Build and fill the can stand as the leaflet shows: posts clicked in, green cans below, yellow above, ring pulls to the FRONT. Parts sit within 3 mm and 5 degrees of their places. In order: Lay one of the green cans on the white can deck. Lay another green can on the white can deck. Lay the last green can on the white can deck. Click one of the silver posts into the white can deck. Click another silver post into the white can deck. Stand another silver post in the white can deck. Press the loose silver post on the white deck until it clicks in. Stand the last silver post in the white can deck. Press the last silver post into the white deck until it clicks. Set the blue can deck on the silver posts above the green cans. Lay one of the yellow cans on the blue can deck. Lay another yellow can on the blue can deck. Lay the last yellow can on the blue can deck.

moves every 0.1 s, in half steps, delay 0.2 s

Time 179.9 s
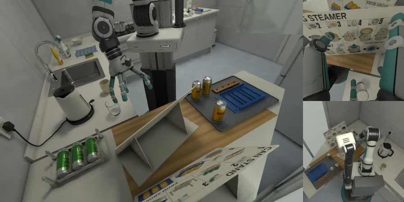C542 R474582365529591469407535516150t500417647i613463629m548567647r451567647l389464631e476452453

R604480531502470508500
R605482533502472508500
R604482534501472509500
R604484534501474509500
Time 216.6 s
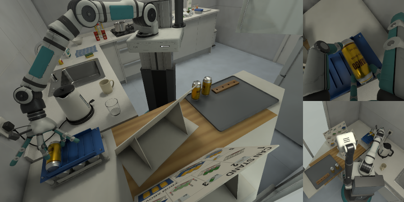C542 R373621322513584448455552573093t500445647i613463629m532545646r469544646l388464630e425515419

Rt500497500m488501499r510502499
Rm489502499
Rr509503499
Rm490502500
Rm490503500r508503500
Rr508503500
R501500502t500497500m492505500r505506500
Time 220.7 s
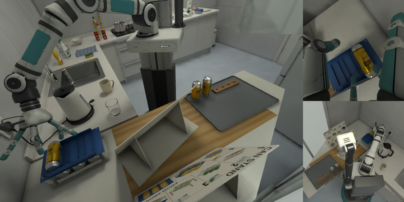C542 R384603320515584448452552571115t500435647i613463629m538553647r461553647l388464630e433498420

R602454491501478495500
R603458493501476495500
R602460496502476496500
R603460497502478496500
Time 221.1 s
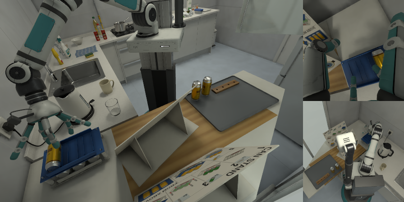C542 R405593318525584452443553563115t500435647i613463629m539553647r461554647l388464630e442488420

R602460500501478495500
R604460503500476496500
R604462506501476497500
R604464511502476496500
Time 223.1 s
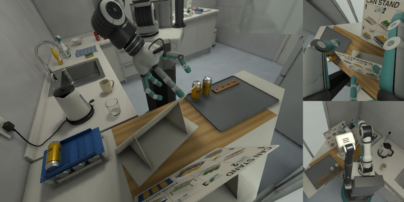C542 R512563350560580499420560499115t500435647i613463629m539553647r461554647l388464630e481459438

R569496585502474496500
R565498587502476496500
R563502591501476495500
R561506592503476494500
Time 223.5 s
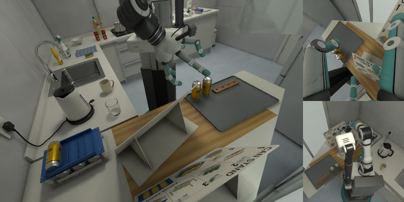C542 R527561367561578511423562485115t500435647i613463629m539553647r461554647l388464630e486455446

R558512594504476495500
R555518593502476496500
R550526593501476497500
R548532593502476496500
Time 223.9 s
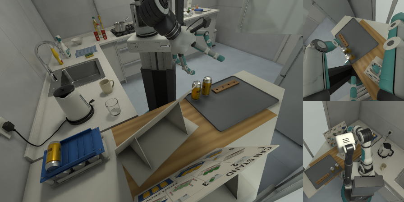C542 R541564387561576524429565473115t500435647i613463629m539553647r461554647l388464630e490453452

R545540592502478496500
R542550587502480496500
R537562578501482497500
R532574569501484497500
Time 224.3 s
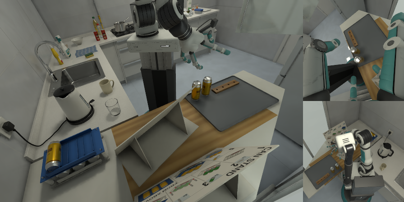C542 R551572406557574534436567462115t500435647i613463629m539553647r461554647l388464630e494453453

R524584556501488497500
R514586540
R507574524
R503556512
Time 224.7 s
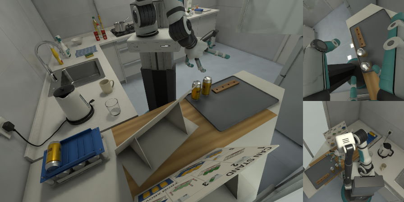C542 R558588420554573541441568456115t500435647i613463629m539553647r461554647l388464630e501458443

R499536505
R498520504
hold
R499500503
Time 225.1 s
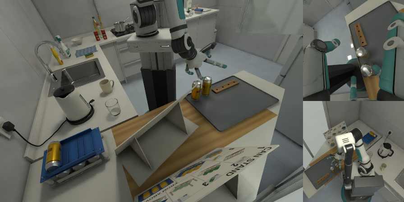C542 R558600422555573541441568456115t500435647i613463629m539553647r461554647l388464630e505462437

hold
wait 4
R497498502
hold
R497498502
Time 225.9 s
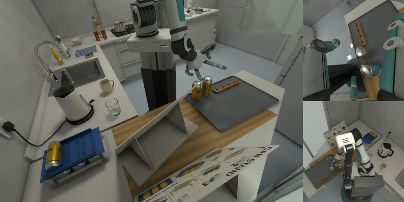C542 R558600422555573541441568456115t500435647i613463629m539553647r461554647l388464630e505462437

R497498502
hold
R498502501
R499522503
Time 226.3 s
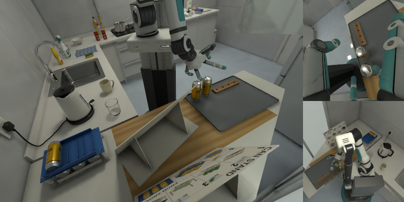C542 R558600422555573541441568456115t500435647i613463629m539553647r461554647l388464630e505462437

R499544503
R498554501500498500500
R497554502t500503500m499499500r500499500l499499499
R497548502m498497500r502497500
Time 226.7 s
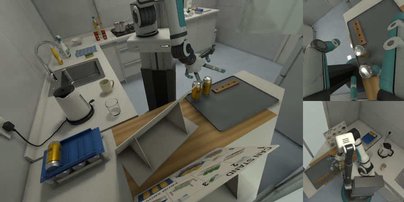C542 R558608422554573541442568456115t500435647i613463629m539553647r461554647l388464630e508467430

R498542504t500505500i499500501r502498500
R499528503t500501500m499499500r500500499
R499516503m499499500r501498500
R498506501t500501500m498497500r502498500
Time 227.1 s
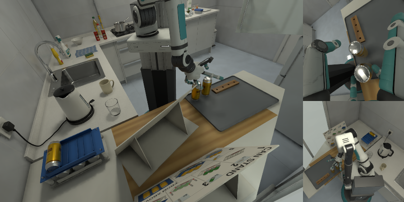C542 R558617422554573541442568456109t500439647i613463629m537551647r463552647l387463629e511474424

Rt500499500m499500500r501499500
Rt500501500m499499500r501498500
Ri500500499
Rt500502500m499498500r501498500
Rt500505500i499501501m497495500r503496500l502501502
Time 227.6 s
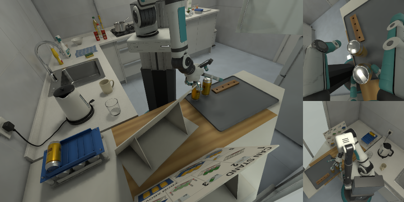C542 R558618422554573541442568456107t500438647i612463630m536549647r464550647l387463629e511475423

Rt500502500i502499498m498498500r502498500l500501500
Rt500502500m499499500
Rr501499500l499500499
Rt500502500i503499497m499499500l499499499
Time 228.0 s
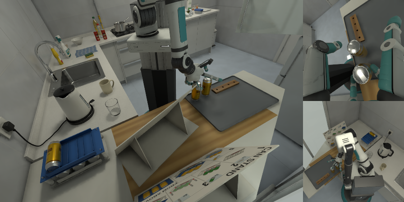C542 R558618422554573541442568456100t500442647i610464632m534547647r466547647l388464630e511475423

Rt500501500
Rt500505500i501500499m497496500r503496500l502500502
Rt500508499i498501502m495493499r505494499l505502504
Rt500509499i495502505m495493499r505493499l507502506
Rt500499500i504499496m499500500r501499500l498500498
Rt500500501i505499496m499500500r501500500
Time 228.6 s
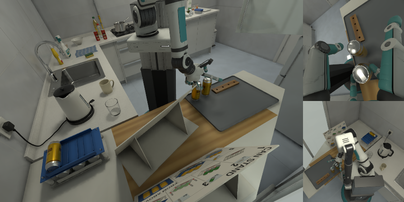C542 R558618422554573541442568456090t500450646i608465633m532543646r467544646l392465633e511475423

Rt500497500m498500500r503499500
Rt500502500i502499498m499501500r501500500l498499498
Rt500502500m497498500r503498500
Rt500506499i498500501m496496499r504496499l504501504
Rt500509499i495501504m494493499r506493499l506502505
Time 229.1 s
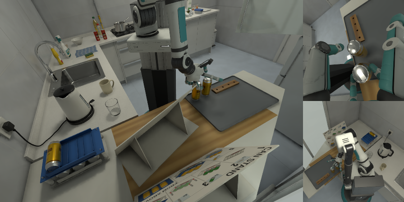C542 R558618422554573541442568456091t500449646i611464631m533544647r467544647l388464629e511475423

Ri493502506l506502505
Rt500507499i495502504m493492499r507492499l506502505
Rt500493501i508498493m497500500r504499500l494498495
Ri509498493m496501500
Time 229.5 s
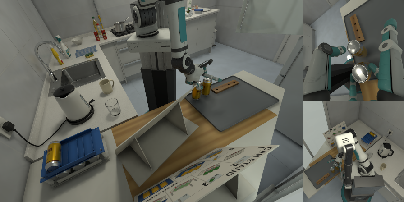C542 R558618422554573541442568456080t500458645i603466637m532540646r467540646l394466635e511475423

Ri509497492r505501500
Rm495500500
Rm494500500r506499500
Rm494499500r507499500
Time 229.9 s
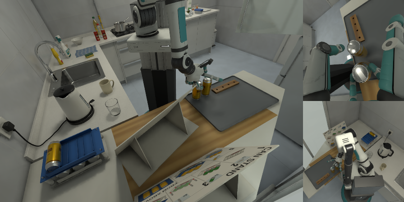C542 R558618422554573541442568456087t500450646i611464631m532542647r468542647l387463629e511475423

Rm493499499
R499494503r508498499
R499480503m492498499
R494462501m491497499r508497499
R472452500500504500500r509497499
R446450499500508500500m490496499
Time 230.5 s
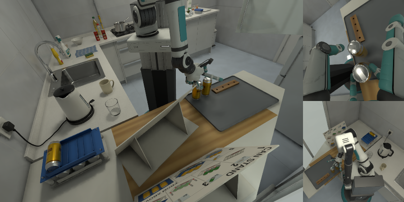C542 R558616422554573541442568456088t500450646i611464631m532543647r468542647l387463629e510472426

R424456496499514498500r510496498
R416464496499518498500m489496498
R426474497500518500500m489496498r511496498
R445482498500514500500m489495498r511496498
